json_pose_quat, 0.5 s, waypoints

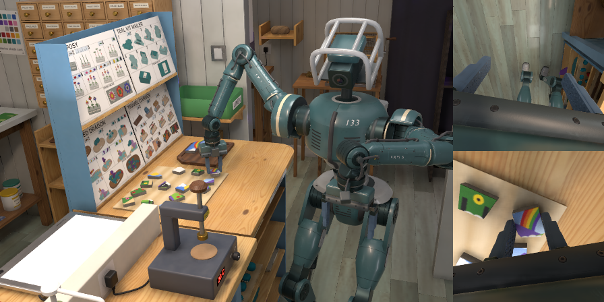R 131 -529 37, 0 0 -100, -77 63 0, 41. L 537 215 211, 0 0 -100, 0 -100 0, 110. Base. Camera 1554 583 886, -74 -54 -39, -57 82 -5
{"right": {"position": [0.131, -0.529, 0.037], "rotation": [0.002, 0.429, -0.903, 0.001], "gripper": 0.041}, "left": {"position": [0.537, 0.215, 0.211], "rotation": [0.000, -1.000, -0.001, 0.000], "gripper": 0.110}, "base": [0.000, 0.000, 0.000]}

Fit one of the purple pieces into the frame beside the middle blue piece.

{"right": {"position": [0.088, -0.581, 0.081], "rotation": [0.001, 0.539, -0.842, 0.001], "gripper": 0.036}}
